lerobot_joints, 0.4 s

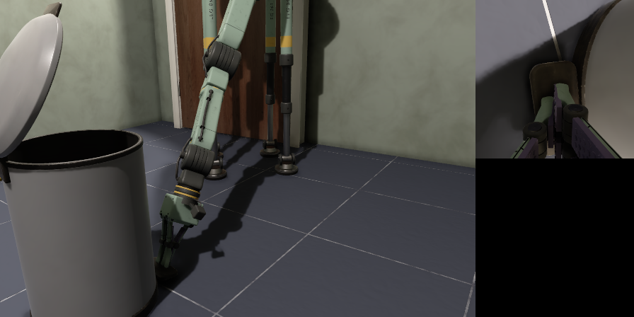R joints 46 32 -54 32 2 -31 157, 755 -316 35, 39 -36 -85, 38 -77 51, 0. Torso joints 340. Camera 1551 -246 519, -95 13 -29, 14 99 -2
{"j1.pos": 46.5, "j2.pos": 32.2, "j3.pos": -53.7, "j4.pos": 32.0, "j5.pos": 2.1, "j6.pos": -30.6, "j7.pos": 156.8, "grip.pos": 0, "t1.pos": 340.5}

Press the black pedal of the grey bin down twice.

{"j1.pos": 44.6, "j2.pos": 33.1, "j3.pos": -53.3, "j4.pos": 28.6, "j5.pos": 3.5, "j6.pos": -28.6, "j7.pos": 156.8, "grip.pos": 0, "t1.pos": 340.2}
